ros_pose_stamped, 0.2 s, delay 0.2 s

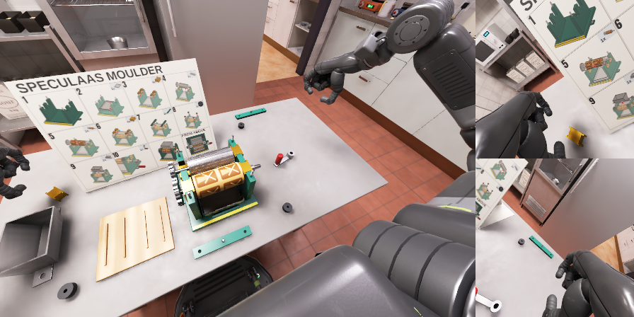R 430 -435 1011, 0 0 -100, 99 16 0, 18, tips 17 24 107, 17 69 108, 6 44 74, -10 40 66, -21 39 59. L 514 343 895, -1 0 -100, -100 -10 1, 29, tips 16 -17 107, 16 -78 109, 6 -44 74, -10 -40 66, -21 -39 59. Base. Camera 138 -33 1268, 53 -29 -80, -40 -91 6
right_pose: {position: {x: 0.4305, y: -0.4346, z: 1.0107}, orientation: {x: -0.647, y: -0.763, z: 0.001, w: 0.002}}
right_gripper: {position: 0.0177}
right_thumb: {thumb_x: 0.0167, thumb_y: 0.0240, thumb_z: 0.1066}
right_index: {index_x: 0.0169, index_y: 0.0695, index_z: 0.1081}
right_middle: {middle_x: 0.0065, middle_y: 0.0440, middle_z: 0.0736}
right_ring: {ring_x: -0.0098, ring_y: 0.0403, ring_z: 0.0660}
right_little: {little_x: -0.0210, little_y: 0.0388, little_z: 0.0594}
left_pose: {position: {x: 0.5143, y: 0.3430, z: 0.8950}, orientation: {x: 0.740, y: -0.672, z: -0.003, w: 0.002}}
left_gripper: {position: 0.0295}
left_thumb: {thumb_x: 0.0162, thumb_y: -0.0166, thumb_z: 0.1073}
left_index: {index_x: 0.0158, index_y: -0.0784, index_z: 0.1088}
left_middle: {middle_x: 0.0064, middle_y: -0.0438, middle_z: 0.0742}
left_ring: {ring_x: -0.0099, ring_y: -0.0401, ring_z: 0.0659}
left_little: {little_x: -0.0215, little_y: -0.0391, little_z: 0.0593}
base: {forward: 0.0000, left: 0.0000, turn_left: 0.000}

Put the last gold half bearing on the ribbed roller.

right_pose: {position: {x: 0.4305, y: -0.4347, z: 1.0107}, orientation: {x: -0.647, y: -0.763, z: 0.001, w: 0.002}}
right_gripper: {position: 0.0181}
right_thumb: {thumb_x: 0.0162, thumb_y: 0.0231, thumb_z: 0.1068}
right_index: {index_x: 0.0168, index_y: 0.0694, index_z: 0.1081}
right_middle: {middle_x: 0.0065, middle_y: 0.0438, middle_z: 0.0732}
right_ring: {ring_x: -0.0099, ring_y: 0.0403, ring_z: 0.0661}
right_little: {little_x: -0.0207, little_y: 0.0388, little_z: 0.0594}
left_pose: {position: {x: 0.5150, y: 0.3427, z: 0.8931}, orientation: {x: 0.564, y: -0.826, z: 0.000, w: 0.000}}
left_gripper: {position: 0.0220}
left_thumb: {thumb_x: 0.0166, thumb_y: -0.0214, thumb_z: 0.1058}
left_index: {index_x: 0.0163, index_y: -0.0748, index_z: 0.1076}
left_middle: {middle_x: 0.0058, middle_y: -0.0438, middle_z: 0.0730}
left_ring: {ring_x: -0.0099, ring_y: -0.0406, ring_z: 0.0647}
left_little: {little_x: -0.0213, little_y: -0.0391, little_z: 0.0590}
